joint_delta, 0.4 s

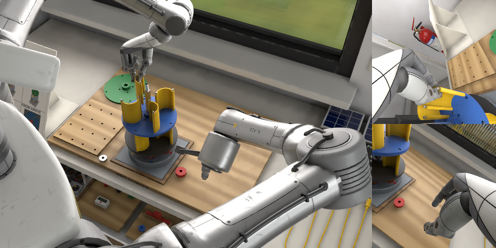R joints 91 26 -104 96 -133 36 -93, 539 104 139, -10 15 -98, 83 56 0, 23, tips 14 24 134, 16 78 136, 7 46 80, -11 43 71. L joints 93 68 -106 102 116 -103 171, 510 401 269, -28 -20 -94, 67 -74 -4, 0, tips 17 -42 135, 18 -55 136, 7 -48 68, -11 -47 60. Torso joints 832. Camera 39 -471 1086, 42 56 -72, 80 -60 0

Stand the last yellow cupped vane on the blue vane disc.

R500499500499500500500499t500499500i500500500m500500500r500500500 L606448316456644618520500t503485495i502511496m500500500r500500500
